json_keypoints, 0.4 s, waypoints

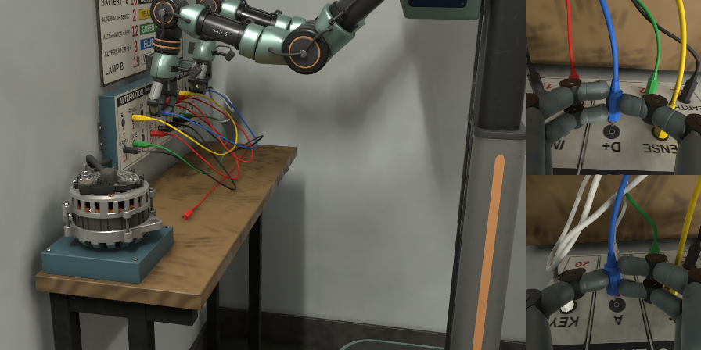R 642 -159 191, 14 0 -99, 0 100 0, 6, tips 0 -13 128, 12 11 130, -12 11 130. L 640 153 191, 14 0 -99, 0 100 0, 6, tips 0 12 128, 12 -11 130, -12 -11 130. Base. Camera 113 1509 501, 20 -93 -30, -98 -21 1
{"right": {"points": [625.1, -159.4, 310.2, 642.1, -172.4, 191.4, 642.1, -145.9, 191.5], "thumb": [0.0, -12.5, 128.3], "index": [11.5, 11.2, 129.7], "middle": [-11.5, 11.0, 130.2]}, "left": {"points": [622.5, 153.6, 310.1, 639.6, 166.6, 191.3, 639.6, 140.2, 191.4], "thumb": [0.0, 12.4, 128.4], "index": [11.5, -11.3, 130.0], "middle": [-11.5, -11.1, 130.2]}, "base": [0.0, 0.0, 0.000]}

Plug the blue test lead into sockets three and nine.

{"right": {"points": [628.3, -157.1, 310.0, 647.9, -166.6, 191.5, 647.7, -146.6, 191.6], "thumb": [0.0, 2.4, 119.2], "index": [11.5, -2.7, 121.7], "middle": [-11.5, -2.2, 123.0]}, "left": {"points": [627.1, 153.3, 309.7, 646.7, 163.0, 191.3, 646.6, 143.0, 191.3], "thumb": [0.0, -1.8, 119.2], "index": [11.5, 2.6, 122.0], "middle": [-11.5, 2.2, 122.7]}}
